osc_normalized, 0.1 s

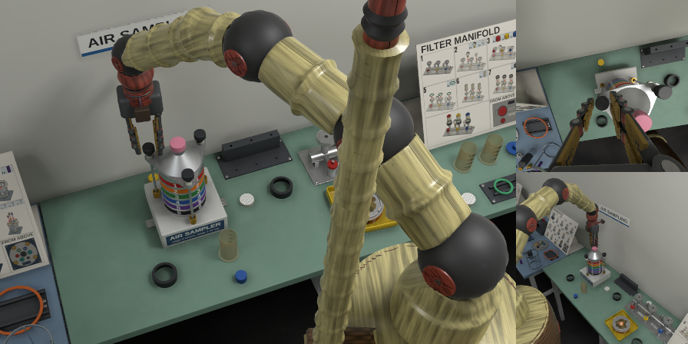R 563 551 257, 0 1 -100, 19 -98 -1, 34. Base. Camera -508 321 1500, 62 -1 -78, -2 -100 1

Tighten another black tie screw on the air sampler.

[0.000, 0.000, 0.000, -0.001, 0.001, 0.164, 0.49, 0.000, 0.000, 0.000]
